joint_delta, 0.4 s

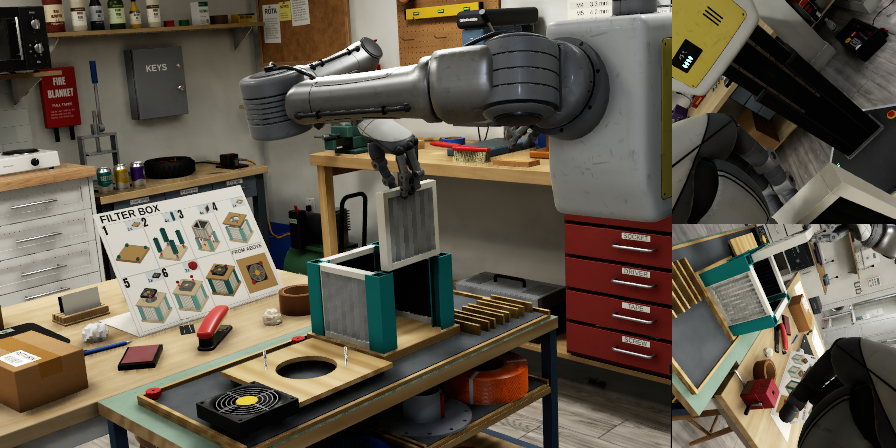R joints 19 68 6 94 104 -77 -87, 624 -522 342, 57 1 -82, 5 100 5, 25, tips 14 22 134, 16 80 135, 7 47 80, -11 43 71. L joints 79 37 -62 97 126 -95 -105, 525 10 332, 0 -25 -97, 100 1 0, 14, tips 16 -34 134, 25 -64 136, 7 -65 135, -11 -46 60. Torso joints 803. Base. Camera -586 1201 617, 72 -66 -21, -69 -72 -7

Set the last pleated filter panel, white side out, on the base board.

R500500500500500500500501t500500500i500500500m500500500r500500499 L488495495500487501489486t502475491i498515494m500511495r500500500 B500500500
